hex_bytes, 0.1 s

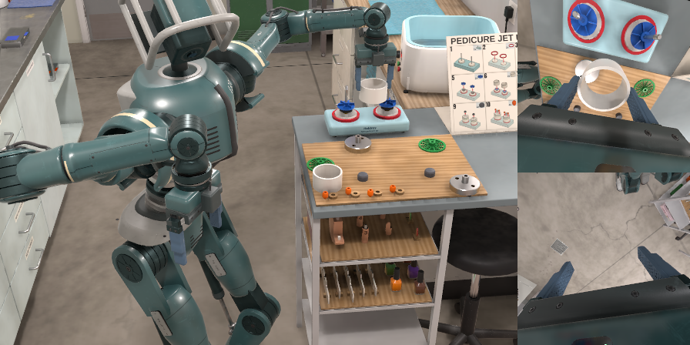R -137 749 979, 0 100 0, 46 0 89, 110. L 302 851 1819, 0 100 0, 100 0 6, 79. Base. Camera 1040, -2 53 85, 100 4 0

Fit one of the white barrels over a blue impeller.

8008008008008008000008E57627B680080080053B800800800
